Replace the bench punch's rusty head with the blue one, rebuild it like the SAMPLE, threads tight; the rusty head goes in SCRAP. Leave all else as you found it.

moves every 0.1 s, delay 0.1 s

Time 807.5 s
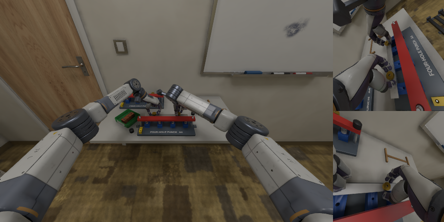C539 R516618392500600500547500588034t515522624i523571625m505571625r490542558l478541553e566576314 L477618392500600500404500472035t515478624i524429625m506429625r490457559l478459554e424569313 E500538

R501500500500460500500r500498504 L500500499501460500500r500500503l500500502
R500500500500459500500l500500502 L500499499501459499500r500500502l500500502
R500501500500459501500 L501501499500459499500e487492496
R501501500500459501500r500501502 L501501500500459499500e497498499
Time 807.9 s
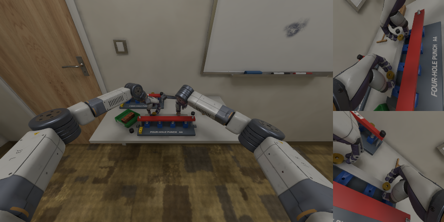C538 R516618392501600500497500600034t515522624i523571625m506571625r490539564l478540557e578578311 L477618392499600500431499428035t515478624i524428625m506428625r490459564l478460558e411565310 E500538

R501501500500459501500 L501501500500459500500r500501501
R500501500500459500500l500499501 L501500501500458500500
R500501500500458500500 L500500501500458500500r500501501
R500501501500458500500t500505500i500495500m500495500l501499501 L500500501500457500500t500496500i500505500m501505500
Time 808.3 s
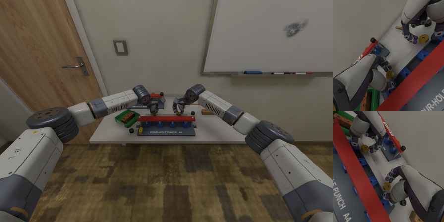C538 R517618392501600499442501582034t515522624i523571625m506571625r490540566l478540559e582578309 L477619392499600500482500402035t515478624i524428625m506428625r490459565l478461559e412565310 E500538

R500501501500458501500 L499501500500457500500e530495509
R500501500500459500500t500505500i500495500m500495500 L500501500500459500500t499496500i500505500m500505500
R500500499501472500500t500504500i500496500m500496500 L500500501500473501500t499496500i500505500m500505500
R499499500501488500500t500501500i500499500m500499500 L500500500500488500500t500496500
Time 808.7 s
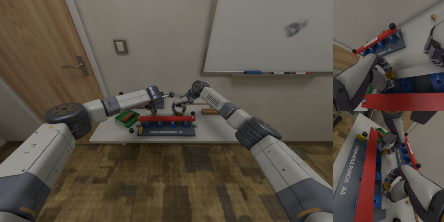C538 R517618392500600499407501536025t515526624i523566625m506566625r490540566l479539560e572576313 L477618392500600500540500408026t515474624i524433625m507433625r490460566l478461559e424563314 E500538

Rt501510497i500496498m500496498r500500499l500500499 Lt500496500m500500499
Rt502520494i499492497m499492496r500500497l500500497 Lt501492498i499504499m499505498
R500500500500502500500t502528490i498488496m499488495 L500501500500502500500t501483495i498509497m499510496r500500497l501500497
R500500500500517500500r500500497l501500497 L500501500500517500500i498510496
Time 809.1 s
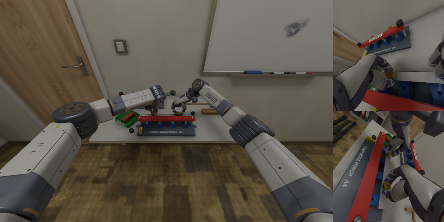C539 R517618392500600500403500526021t516528624i524563625m506564624r490540565l479539558e569574314 L477618392500600500549500413022t515471624i524435626m506434625r490460566l478461559e427563314 E500538

R499500500500534500500t503527490i498487496m500489496r500500497l501501497e534508490 L500500500499534500500t502483495i499511497m500510497r500500497
R499500499500544500500t502522493i499490497m500492497r500500497 L500500499499544500500t502480493i499511497m500511496r500500497l501499498
R499500500500545500500t502520493r500500497l500500498e523505491 L500501499500546500500t501477492i498512497m500512496l501499498
R499500500500545500500t503523492i498489497m500491496r500500497l500500498 L500501499500545500500i498512496m500512495r500500497l500499498
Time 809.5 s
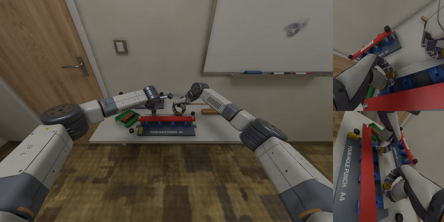C538 R517619392501600500421501561019t515529624i524563625m506563624r490540561l479540555e579577310 L477619392500600499513499401019t516470624i524437625m506436625r490460562l479460556e418564312 E500538

R499500500500544500500t504524492m500490496l500500498 L500501500500543499500t500480493i498512496m500511496r500499497l500500498e483498494
R500500500500542500500t504523492r499501498l500501498 L500501500500542499500t500484495i498510497m500509497l500500498
R500500500500541500500t504522493i499490497m500491497 L500500500500541499500t500486496i498508498m500508497r500499498l500499498
R500500500500541500500t503520494l500501499 L500501500500541500500t500488497i498507498m500507498r500499498l500499498
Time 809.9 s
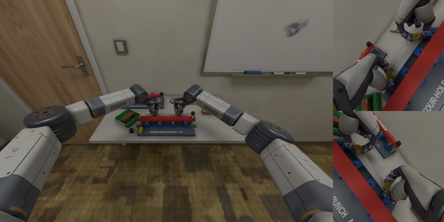C538 R517618392500600500470500595019t514529624i523563625m506563625r490540558l479540552e581578310 L477618392499600500453500412019t515470624i524437625m506436625r490459559l479460553e410564310 E500538

R499500500500542500500t503519494i499491497m499492497r500501499l500501499 L500501500500542500500t500489497i498507498m500506498
R500500500499544500500t503518495 L500501500500543500500t500490497i499506498r500499499l500499499
R500500500499539500500t502511497i499495498m500495498e466496508 L500501500500539500500t500494499i499503499m500503499
R500500500499524499500t501503500i500499500m501499500 L500501500500525500500t500498500i500501500m500501500l500500501
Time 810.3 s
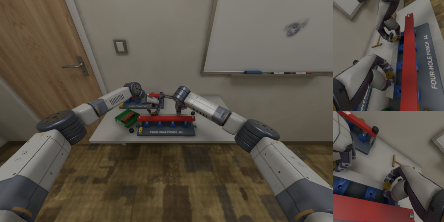C538 R517618392499600500528500596019t514529624i524563625m506564625r490541557l478541551e572578312 L477618392500600500412499453020t515471624i524437625m506436625r490458557l478458551e417569311 E500538

R500500500499511499500t500499500i500502500m501502500r500499501l500499501 L500500499501511500500t500501500i500498500m500498500r500501501l500501501
Rt500497500i500504500m500503500 Lt500503500i500496500m500496500
R500499500500502500500t501494500i500507500m500506500r500499501 L499499500500501500500t500505500i500492500m500493500r500501501
R500498500500500500500m500507500r500500504l501498502 L500498501t500506500i500493500m500494500r500502503l501502503
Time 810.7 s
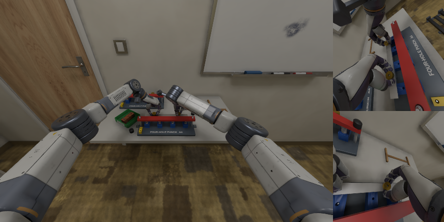C538 R517619393500600500549500587026t514526624i524566625m507567625r490540557l478541552e566577313 L477619392500600500403500474026t515474625i524434625m506433625r490459557l478459552e424569313 E500538

R501498500500494500500t501497500m500504500r500499504l501499505 L500497501500494501500t500503500r500501506
R501499500500479500500r500501505 L500498501500478501500l501502503
R500500499500465500500r500501504l500500503 L499499500500464500500l500500504e462495490
R500500499500459500500r500501503l500500502 L500500499501459499500m501501500r500500502l500500504
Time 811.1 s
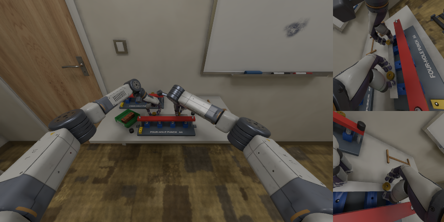C539 R516618393500600500538500593034t515522624i524571625m507572625r490540562l479539556e569578313 L477618392499600500407499462035t515478625i524428625m506428626r490460562l479461555e420569312 E500538

R500500500500458500500r500500502l500500502e528498493 L501500499501459500500r500500502
R501501500500459500500r500500502 L501501499500459500500r500500502e489492497
R501501500500460500500l500500502 L501501500500460499500
R501501500499459500500 L500501501500459499500
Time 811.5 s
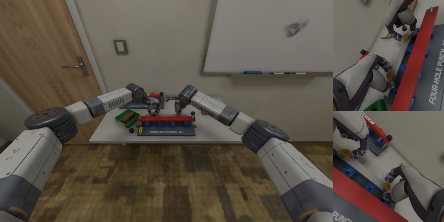C538 R516618392501600500481500598035t515522624i524571625m507572625r490541565l478539558e580577310 L477618392499600500443499418035t515478625i524428625m507429626r490460565l478461559e410565310 E500538

R500501501500459501500 L500500501500458500500
R501501501500458501500 L500500500500457500500
R501502500500457500500t500505500i500495500m500495500 L501501500500457500500t500494500i500505500m500506500
R500500500500457500500 L500501501500457500500
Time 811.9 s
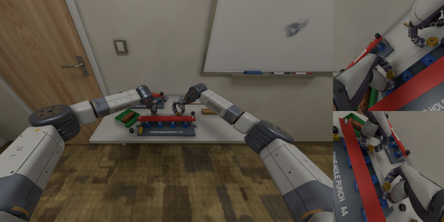C538 R517618393500600500430501571035t515522624i524571625m507572625r490541566l478539560e581578310 L477618392500600500498500400035t515478625i524428625m507429626r490460565l478461559e415563311 E500538

R499501500500461500500t500505500i500495500m500495500 L500502501500460500500t500494500i500505500m500506500
R499500500500474500500t500504500i500496500m500495500 L500501500500474500500t500499500i500501500m500501500
R499500500501489500500t500502500i499499500m500499500 Lt501491498i499504499m499505498
R500500500t501511497i499496499m499496498r500500498l501500498 Lt502482494i499508497m499509496r500500498l501499498
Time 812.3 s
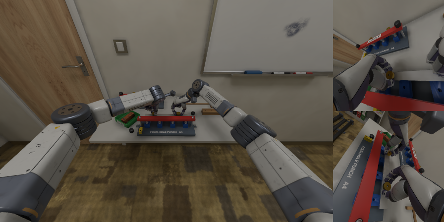C539 R516618392500600499404500528024t515526625i524565625m507566625r490541566l478539560e569575313 L477618392500600501547500412024t515473625i524434625m507434626r490460565l478461559e426564314 E500538

Rt502519494i499493497m499493496r500500497 Lt502484495i499508498r500500497
R500500500500503500500t501515495i499494498m500495497l501500497 L500500500500502500500t502482495i499509498m500508497r500500497l501499497
R499500500500519500500t501516495i499493498m500495498r500500497 L500499500500518500500t502482495m500508497r500500497
R499500500500535500500t502520493i498491497m500493497r500500497l501500497 L500500500500535500500t502480494i499510497m500510497r500500497l500500498e471498494
